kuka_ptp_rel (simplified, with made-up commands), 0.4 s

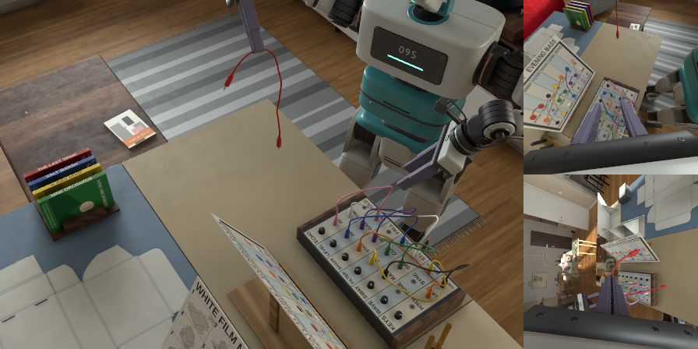R joints 132 60 -91 88 -49 75 -110, 494 -204 564, 43 68 -60, -31 -52 -80, 2. L joints 101 62 -75 109 116 -83 -24, 433 174 349, 12 -49 -86, -97 -23 0, 45. Torso joints 382. Base. Camera 1320 452 1325, -53 -41 -75, -62 79 0

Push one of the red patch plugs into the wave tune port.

R: PTP_REL {A1 1.29, A2 -9.33, A3 -0.72, A4 2.01, A5 -1.81, A6 -10.58, A7 9.68}
R: GRIP(0.0)
L: PTP_REL {A1 1.80, A2 -1.47, A3 -0.85, A4 -9.39, A5 -0.98, A6 -3.07, A7 -1.97}
